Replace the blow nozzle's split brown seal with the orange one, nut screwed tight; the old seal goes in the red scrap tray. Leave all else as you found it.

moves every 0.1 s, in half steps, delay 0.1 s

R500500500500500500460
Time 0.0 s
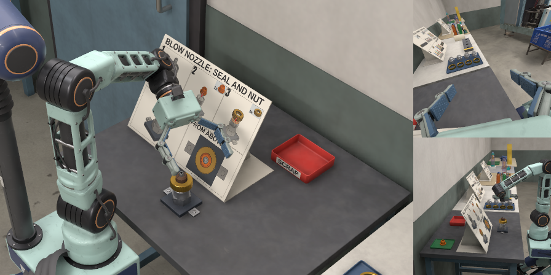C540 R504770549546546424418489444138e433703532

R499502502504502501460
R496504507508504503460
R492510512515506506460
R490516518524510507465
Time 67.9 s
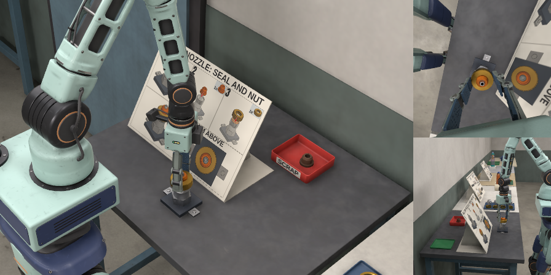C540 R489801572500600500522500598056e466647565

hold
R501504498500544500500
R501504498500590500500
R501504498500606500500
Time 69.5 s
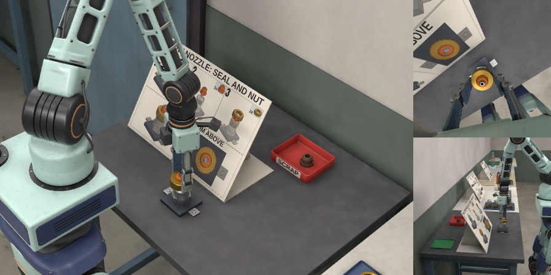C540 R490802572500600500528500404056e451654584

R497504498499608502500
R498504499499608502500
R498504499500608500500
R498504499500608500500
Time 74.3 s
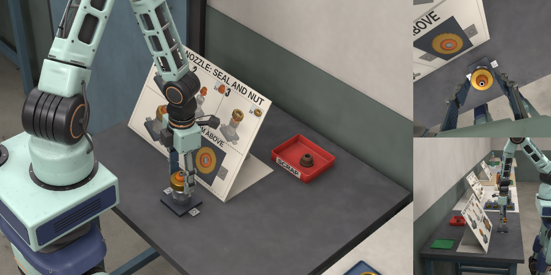C540 R489802572500600500559500419071e452653584

R500500500500392500500
R500498500500392500500
R500498500502392501500
R500500500502394501500
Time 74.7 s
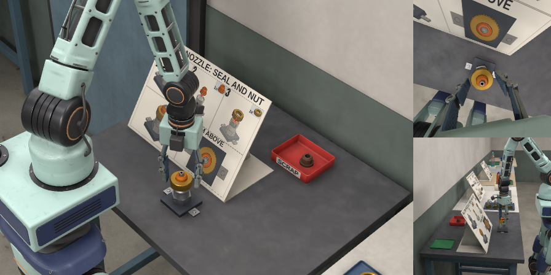C540 R489802572500600500599500488070e457650577

R500500500500394500500
R500500500500392500500
R500500500500392500500
R500500500500392500500
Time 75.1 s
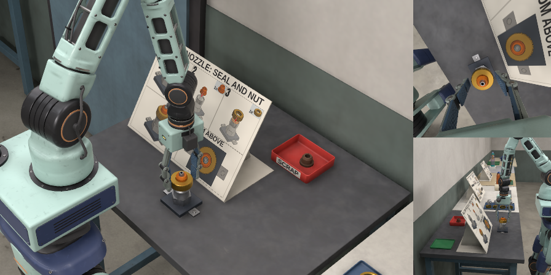C540 R489802571500600500576500564070e462648570

R500500500500394500500
R500500500500400500500
R500500500500438500500
hold
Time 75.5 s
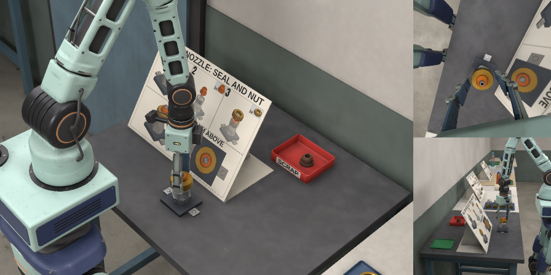C540 R489802571501600500511500599070e466647564

hold
R500500500499502502460
R500500500499500502460
R500500500500500500460
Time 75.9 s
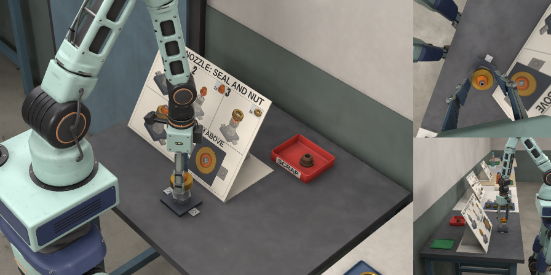C540 R489802571500600500508500600065e467647564

R500500500500500500460
R500500500500502500490
R500500500500502500490
R498500499500508500490
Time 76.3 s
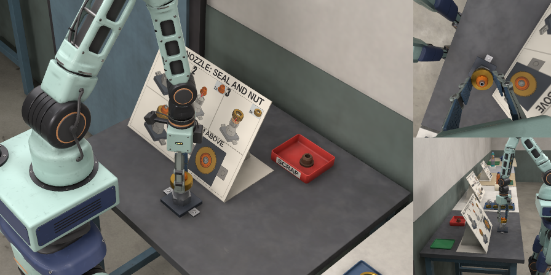C540 R489802572500600500508500600057e466647564

R498500499500544500500
R498500499500586500500
R498500499500606500500
R499500497500608500500
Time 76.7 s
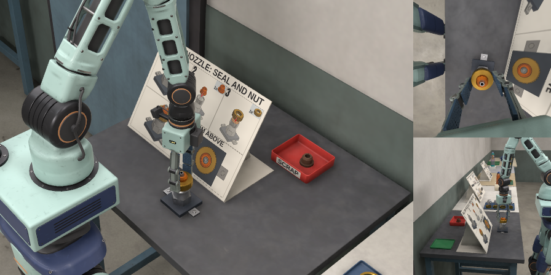C540 R489802572500600500549500587057e465648566

R499500497500610500500
R499500497498608499500
R499500497498610499500
R499500497498610499500
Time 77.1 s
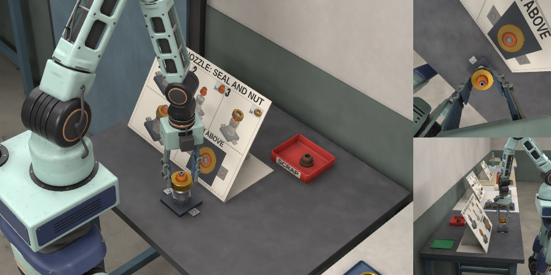C540 R489802572500600500597500523057e461649572

R499500497498608499500
R499500497498610499500
R499500497498610499500
R499500497500610500500
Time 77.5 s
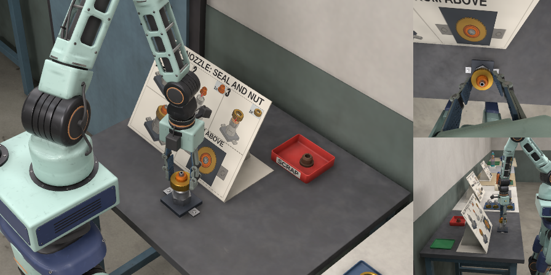C540 R490802572500600500583500445057e456651579

R499500497500610500500
R498500499499610502500e473520537
R498500499499608502500
R498500499500608500500
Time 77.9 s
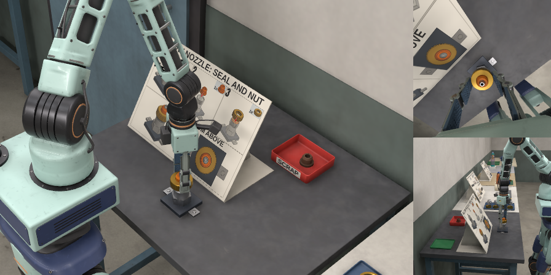C540 R490802572499600500516500401057e450655586

R498500499498608499500
R498500499498608499500
R498500499500608500500e479520524
R498500499500608500500
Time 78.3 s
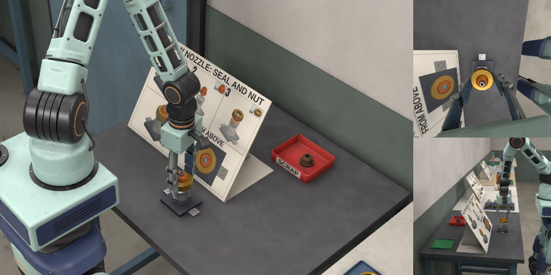C540 R489802572500600500447500415057e446658591

R498500499500608500500
R498500499500610500500
R500500500500608500500e485518519
R500500500500608500500
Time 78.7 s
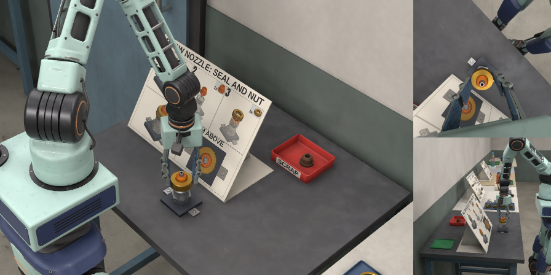C540 R489802571500600500402500481057e443662595

R500500500500610500500
R500500500500608500500e488516514
R500500500500608500500
R500500500500608500500e489516512
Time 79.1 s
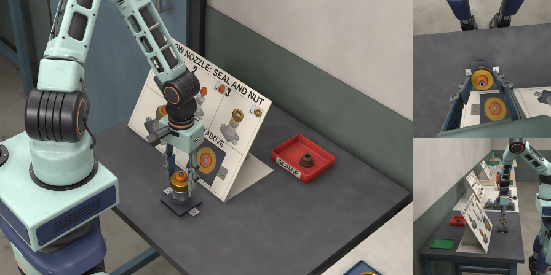C540 R489802572500600500426500567057e440665599

R501500498500608500500
R501500498500608500500e491514510
R501500498500610500500
R501500498501602498500
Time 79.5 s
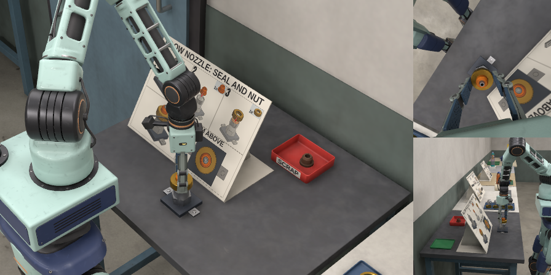C540 R489802572500600500488500599057e437668601

R501500498501562498500
Re497506505
R501500498500504500500
hold
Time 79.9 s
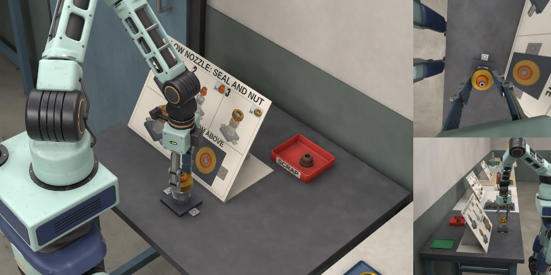C540 R489802572500600500536500593057e436669602

hold
R501500498500498500515
R501500498500498500513
hold
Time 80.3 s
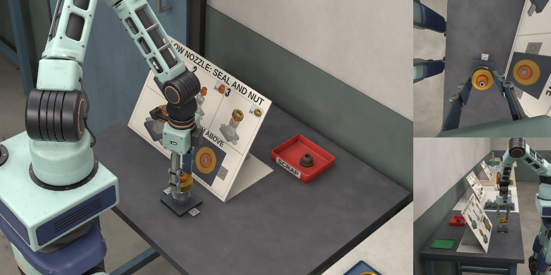C540 R489802571500600500536500593064e436670603

hold
R500500500500492500500
R500500500500454500500
R500500500500414500500
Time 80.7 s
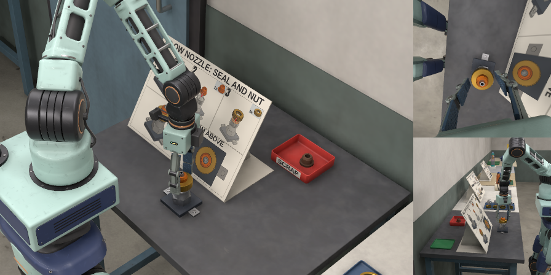C540 R489802571500600500530500595070e436670603

R500500500500396500500e507488490
R500500500500392500500
R498500499500392500500e508490491
R500500500500392500500
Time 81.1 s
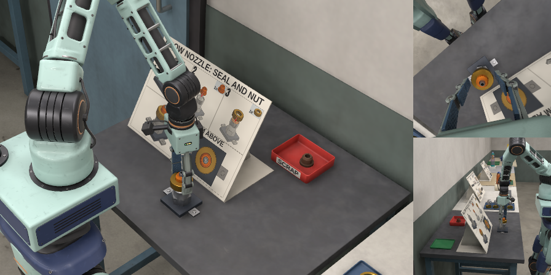C540 R489802571500600500454500589070e438667600

R500500500500392500500
R500500500500392500500e509488490
R500500500500390500500
R500500500500390500500
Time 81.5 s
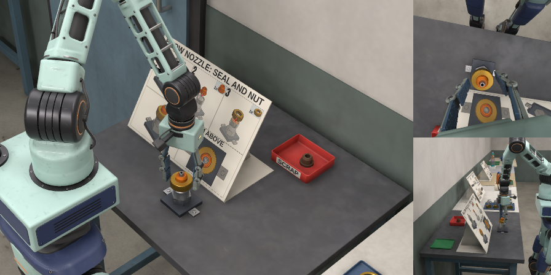C540 R489802571500600500407500537070e441664598

R500500500500392500500
R500500500500394500500e511488488
R499498502500392500500
R500498500498392499500
